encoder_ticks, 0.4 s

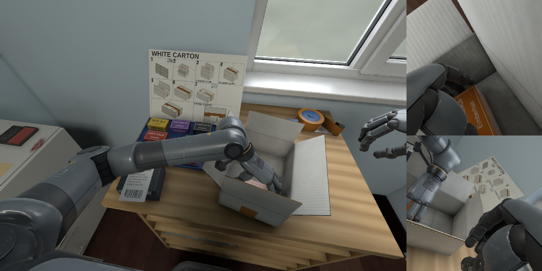R joints -5 61 35 126 106 -88 -28, 433 -343 242, 11 15 -98, 54 82 18, 14, tips 17 32 123, 25 61 125, 6 62 124, -14 62 121. L joints 48 30 -59 113 79 -69 -23, 385 -108 41, -12 -1 -99, 23 97 -4, 96, tips 17 18 120, 30 -113 120, 6 -112 122, -18 -112 118. Torso joints 657. Base. Camera 128 13 560, 66 11 -74, 16 -99 0
1989,2741,2450,3479,3249,1045,1728,14,17,32,123,25,61,125,6,62,124,-14,62,121,2589,2389,1376,3332,2944,1268,1784,96,17,18,120,30,-113,120,6,-112,122,-18,-112,118,657,0,0,2048

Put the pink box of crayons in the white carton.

1989,2741,2450,3479,3249,1045,1728,14,17,31,124,25,61,125,6,62,125,-14,62,121,2593,2390,1380,3336,2948,1263,1789,96,17,18,119,30,-112,121,6,-113,121,-19,-112,118,657,0,0,2048
